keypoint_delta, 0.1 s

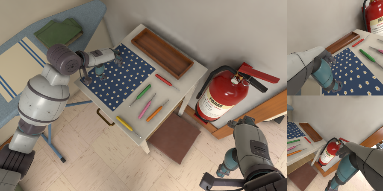R 205 530 50, 0 100 1, 41 -1 91, 119, tips 21 -14 152, 30 130 154, 6 130 154. L -193 702 413, 4 100 4, -68 6 -73, 72, tips 22 -13 153, 30 -105 155, 6 -106 154. Base. Camera 782, -6 93 37, 100 6 0

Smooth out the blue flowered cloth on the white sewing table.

R500500500t500500500i500500500m500500500 L502530508499502499505499505t500503500i500500500m500500500 B500500500
